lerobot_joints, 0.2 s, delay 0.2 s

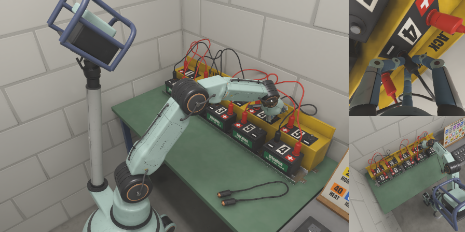R joints 13 24 75 31 38 -43, 688 -78 171, 60 15 -78, 77 15 62, 20, tips 0 -13 142, 17 11 145, -17 12 145. Torso joints 126. Base. Camera -265 -626 949, 45 65 -61, 80 -60 -5
{"j1.pos": 12.6, "j2.pos": 23.9, "j3.pos": 75.2, "j4.pos": 30.7, "j5.pos": 37.6, "j6.pos": -42.7, "grip.pos": 14, "thumb_x.pos": 0.0, "thumb_y.pos": -12.8, "thumb_z.pos": 142.2, "index_x.pos": 16.8, "index_y.pos": 11.2, "index_z.pos": 145.4, "middle_x.pos": -16.7, "middle_y.pos": 12.4, "middle_z.pos": 145.1, "t1.pos": 126.3, "forward.pos": 0.0, "left.pos": 0.0, "turn_left.pos": 0.0}

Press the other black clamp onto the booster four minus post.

{"j1.pos": 12.7, "j2.pos": 23.0, "j3.pos": 74.3, "j4.pos": 29.7, "j5.pos": 39.1, "j6.pos": -41.5, "grip.pos": 17, "thumb_x.pos": 0.0, "thumb_y.pos": -14.8, "thumb_z.pos": 142.2, "index_x.pos": 18.8, "index_y.pos": 12.2, "index_z.pos": 145.4, "middle_x.pos": -18.7, "middle_y.pos": 13.4, "middle_z.pos": 145.1, "t1.pos": 126.2, "forward.pos": 0.1, "left.pos": 0.1, "turn_left.pos": 0.0}
